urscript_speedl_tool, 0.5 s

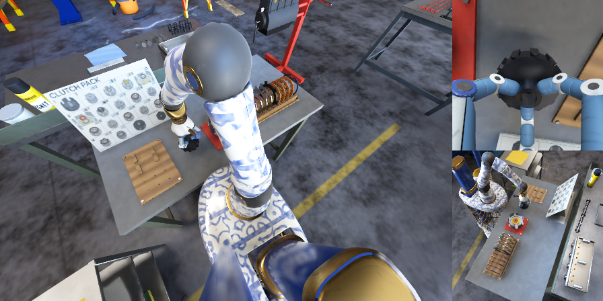R -179 605 378, -1 100 0, -94 -1 -33, 23, tips 0 -20 132, 19 11 132, -15 8 132. Base. Camera 688, 0 88 47, 100 0 0

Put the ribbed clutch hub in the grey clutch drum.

speedl(in_tool([-0.033, -0.119, -0.131, 0.00, -0.01, -0.06]), a=5)
rq_move(239)
set_thumb([0.000, 0.002, -0.001])
set_index([-0.003, -0.001, -0.003])
set_middle([0.002, -0.002, -0.002])
set_base([0.000, 0.000, 0.000])
